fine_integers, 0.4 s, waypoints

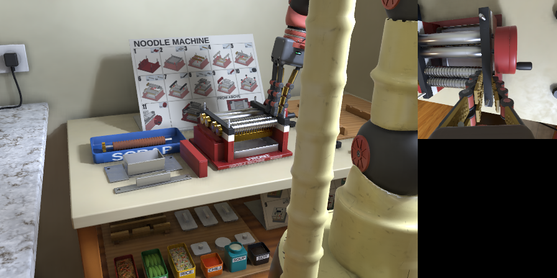R 506 -59 119, -3 23 -97, 8 -97 -23, 16. Camera -359 430 432, 87 -30 -38, -32 -95 0
50617,-5875,11895,-29077,-1166,278,1573

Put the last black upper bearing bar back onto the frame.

50637,-5913,11267,-29073,-1167,261,1012
